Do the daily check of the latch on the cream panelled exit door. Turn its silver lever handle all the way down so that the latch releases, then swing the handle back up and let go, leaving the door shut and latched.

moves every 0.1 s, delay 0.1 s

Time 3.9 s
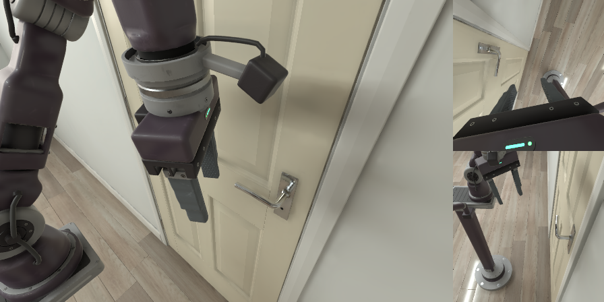C535 R492556307510598516478518404062e441498336

R516532554514518496500
R517535553514518496500
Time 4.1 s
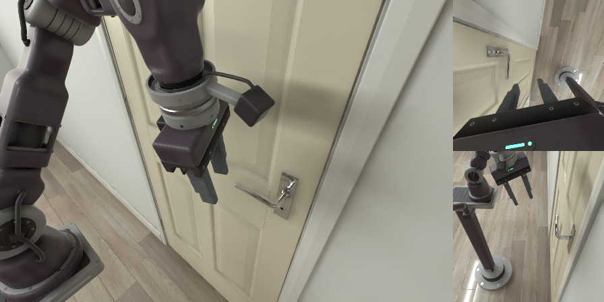C535 R496563318515596524467528410046e440500342

R518536548514518496500e500519528
R517536541513517496500e508529533
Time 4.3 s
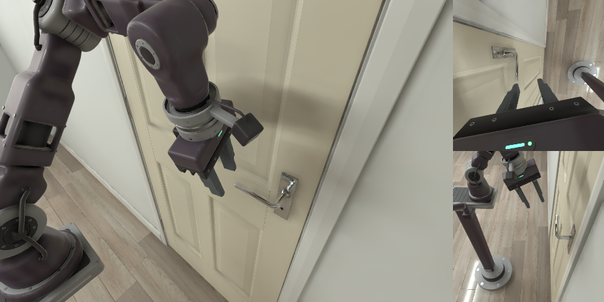C535 R500572330523592532454539420046e440505350

R515532532511514496500e514536534
R513526522508510497500e517539530
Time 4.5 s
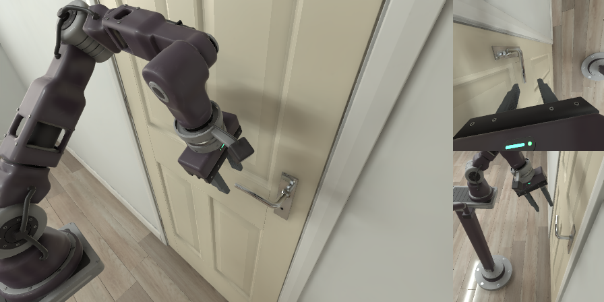C535 R503579337529588536447547429046e442513357

R509519513505506498500e515532521
R505512507e509518511
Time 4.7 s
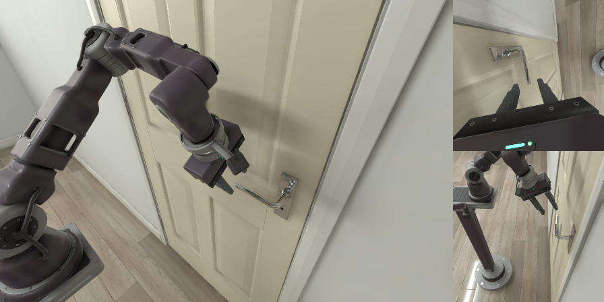C535 R505582340532587538445550433046e444517360

R502506503
hold
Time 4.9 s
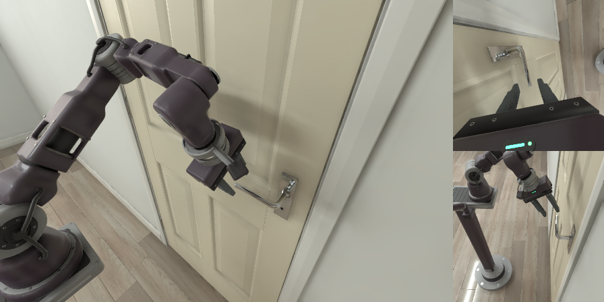C535 R506584341533586539444551434046e446522363

R500500500
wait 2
R504510505
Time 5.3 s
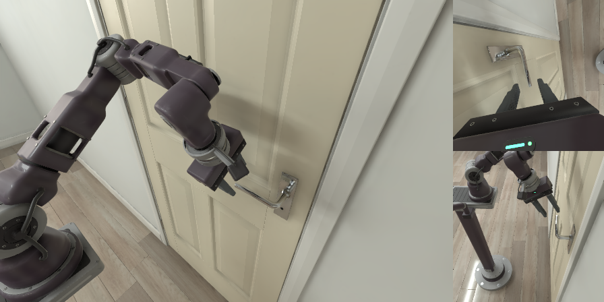C535 R506585341533586539444551434046e446522363

R508520510
R511528513
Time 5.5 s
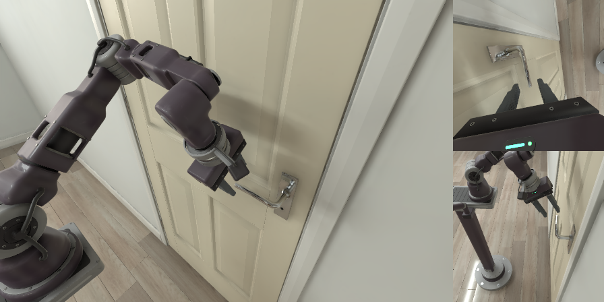C535 R507586342533586539445551434046e447522363

R511529514500499500490e509521509
R510526513e508520509
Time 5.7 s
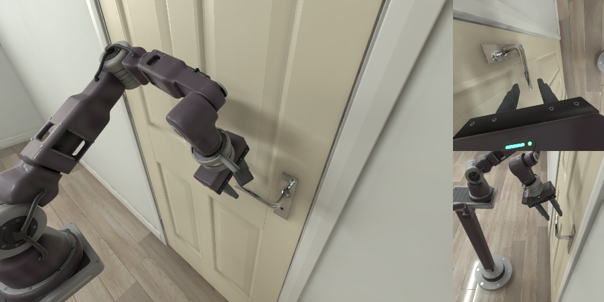C535 R509591344533586539444551434046e448526365

R508520509500500500478
R505513506
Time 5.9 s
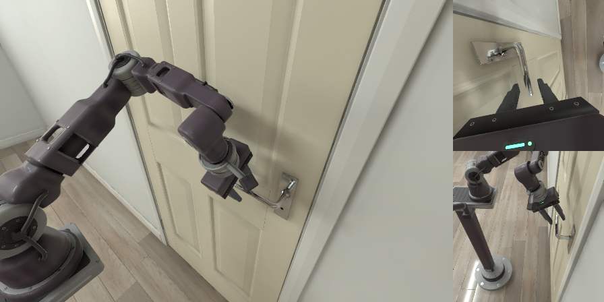C535 R511597347532586539445551433046e450530367

R503507503
hold
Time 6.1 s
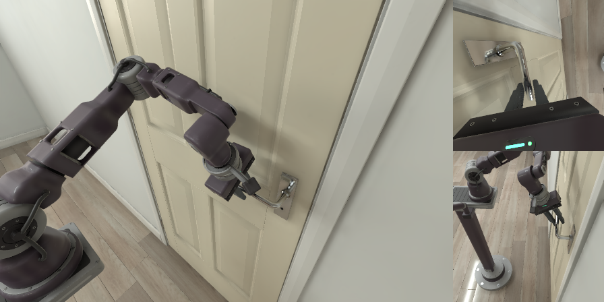C535 R512600349532586539445551434024e451532368

hold
hold
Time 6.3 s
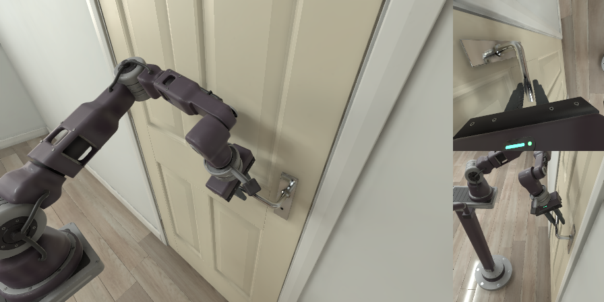C535 R513601349532586539445551434024e451532368

R500500500500500500476
hold
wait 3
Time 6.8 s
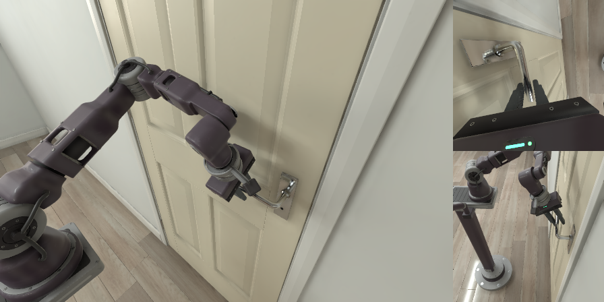C535 R513601349532586539445551434021e451532368

hold
hold
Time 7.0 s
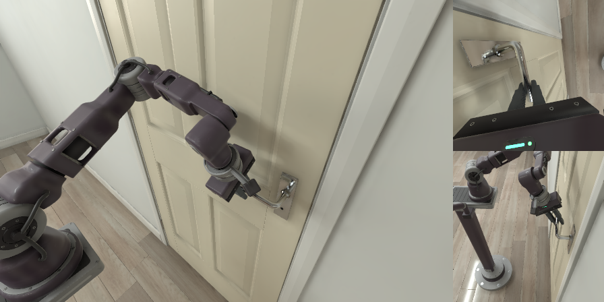C535 R512601349532586539444551434016e451532368

hold
hold
hold
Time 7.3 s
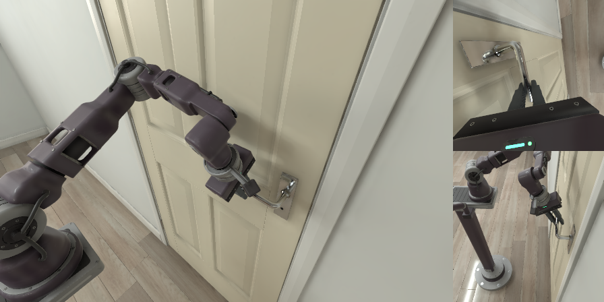C535 R513601349532586539444551435016e451532368

R501504500496499495500
R502508499492499491500
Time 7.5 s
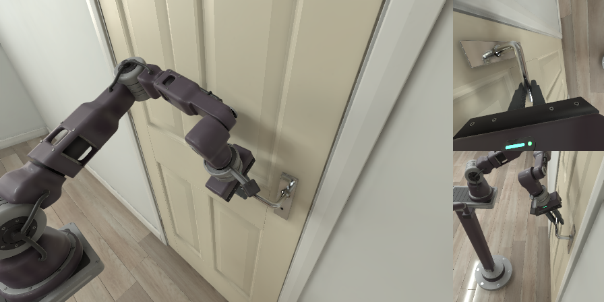C535 R513601349533586539444551435016e451532368

R504513498489498488500
R505515497487498486500e478525522
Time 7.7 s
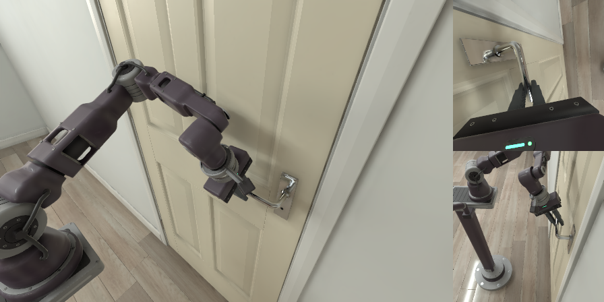C535 R513603348539585534447551432016e448534370

R507516496486499485500e477531523
R508515495486499485500e478533522
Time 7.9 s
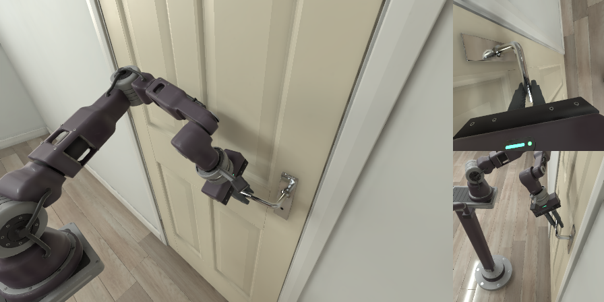C535 R514606347550583525454550427016e442541377

R509515494486499485500e478535519
R510514493486499485500e479539517
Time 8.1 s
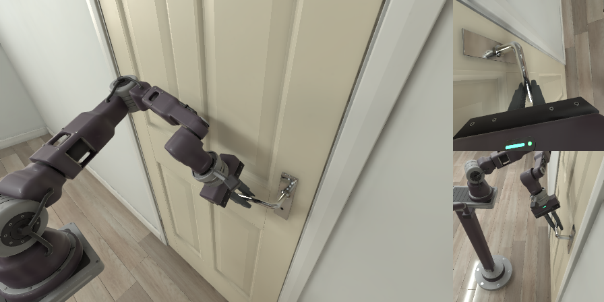C535 R515608346557580519458548423016e440544379

R511513493486499485500e480541515
R511512493486499486500e482535511
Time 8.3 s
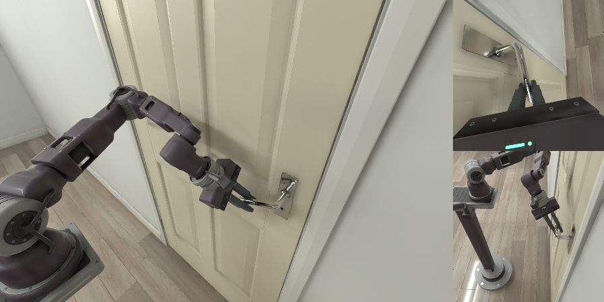C535 R518611345567573511464545418016e433556384

R510510493487499487500e485525507
R509508494489499489500e488524505
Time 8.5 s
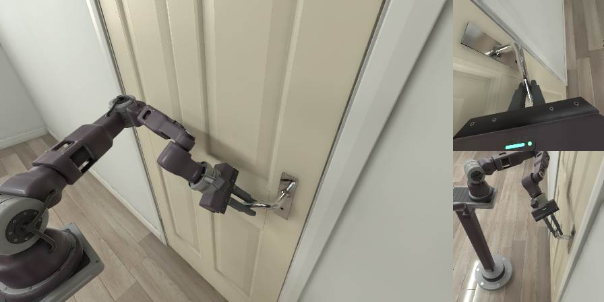C535 R519613344572569506467542416016e431559385

R508506495491499492500
R507505496493499495500
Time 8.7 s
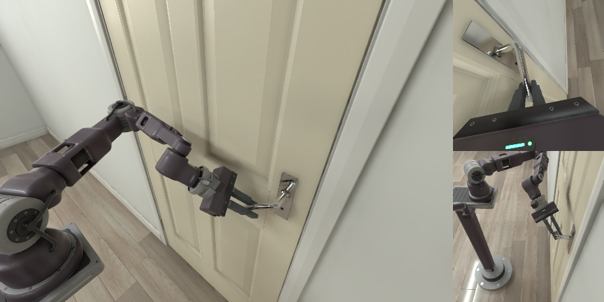C535 R520614343578563502471539413016e427565386

R506505496495499497500
hold
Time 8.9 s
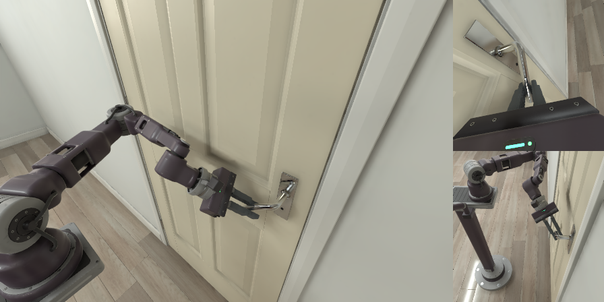C535 R521614342579561501472538412017e426566386

hold
hold
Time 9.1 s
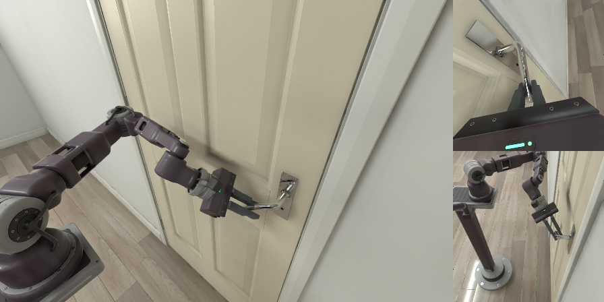C535 R521614342580561501472538412017e426567386

R501502500501500505500
R499500504505500510500
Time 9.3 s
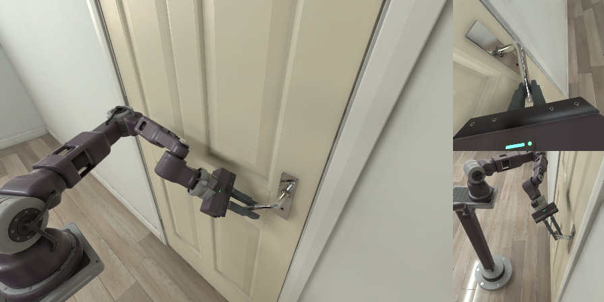C535 R521614342579561501472538412017e426567386

R496495507508499513500e519464492
R494493508510498514500e520462489
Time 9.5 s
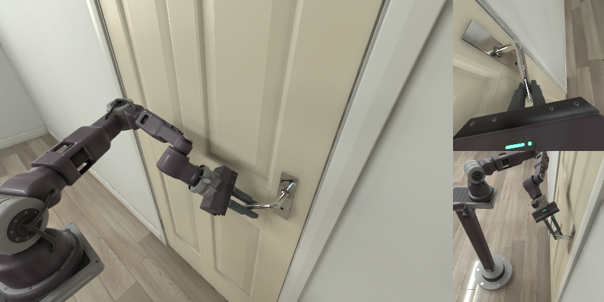C535 R520613343574567504468540414016e428562386

R494491509511498514500e520462487
R494490509511498514500e520463484
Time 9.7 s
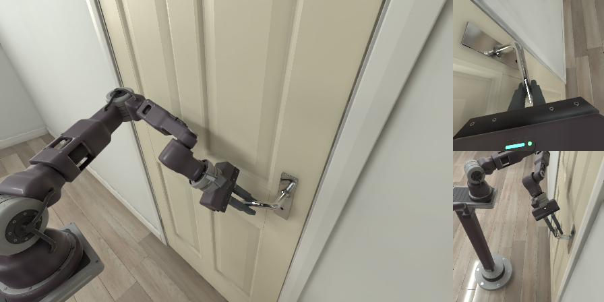C535 R517611345565575511463544419016e434549382

R494489508511498514500e520466482
R494488508511498514500e521469481
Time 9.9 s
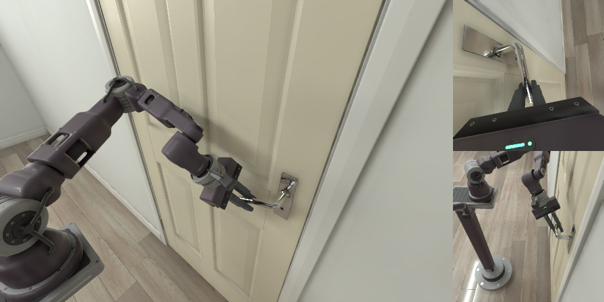C535 R516609346559579516459547422016e436545380

R495487507511498515500e521473480
R495487507511498514500
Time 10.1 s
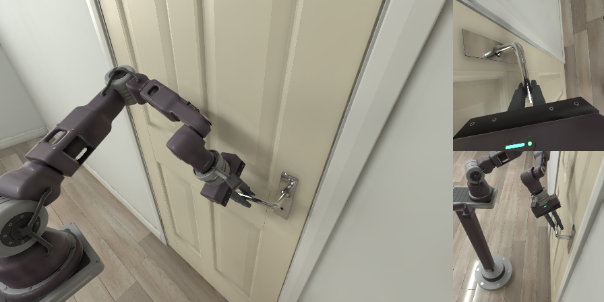C535 R515607347551583523454549426016e440539377

R497488506510498512500
R498491505507498509500
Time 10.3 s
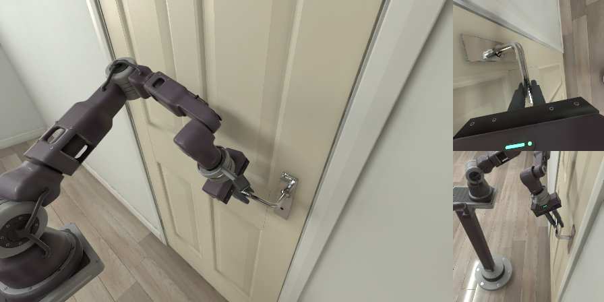C535 R514604348542585530449550430016e444533372

R499494504504498505500
R500497503502498503500
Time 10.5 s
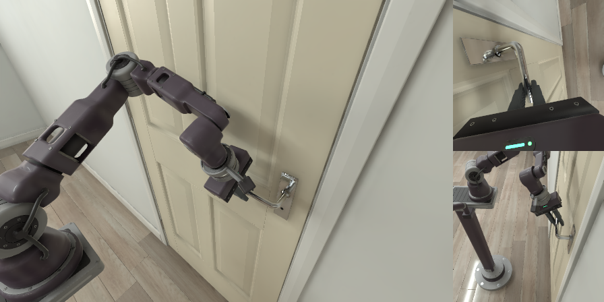C535 R513602349536586535446550433016e448529368

R500498503501498501500
R500499503501498501500
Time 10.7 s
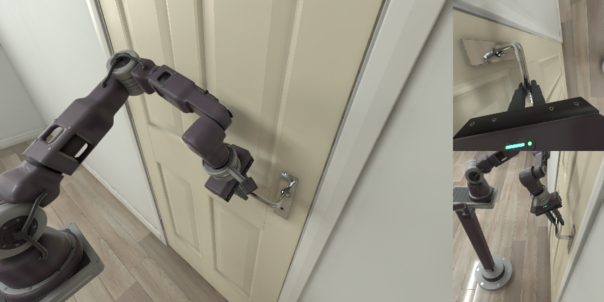C535 R513601349535586536445550433016e448529367

hold
R501500502500498501500
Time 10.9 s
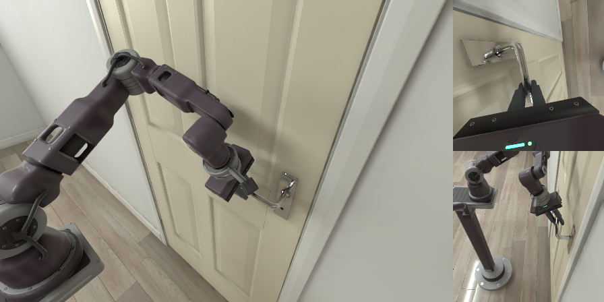C535 R513601349535586537445551434016e448529367

R500499503
R501499503501498501500
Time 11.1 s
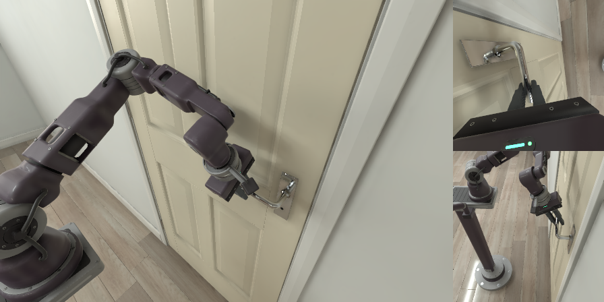C535 R513601349534587537444550434016e449529367

hold
hold
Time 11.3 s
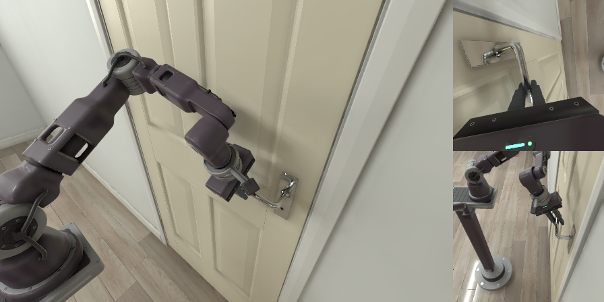C535 R513601349533587538444550434016e449528366

R500498502500498499524
R500498502501498500530
